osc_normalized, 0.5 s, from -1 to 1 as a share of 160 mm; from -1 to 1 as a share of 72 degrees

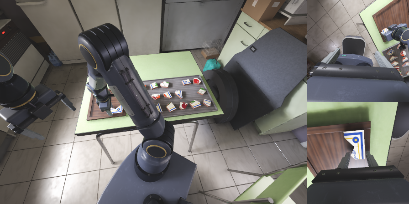R 429 -269 35, 0 0 -100, -62 79 0, 50. L 373 -58 318, 0 0 -100, 0 -100 0, 110. Base. Head -60 55. Camera 8 -63 686, 28 -49 -82, -87 -49 0

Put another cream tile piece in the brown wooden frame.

[-0.063, -0.261, 0.179, -0.003, -0.001, 0.053, -0.22, -0.002, 0.002, 0.001, 0.000, 0.000, 0.000, -1.00, 0.000, 0.000, 0.000, 0.000, 0.000]
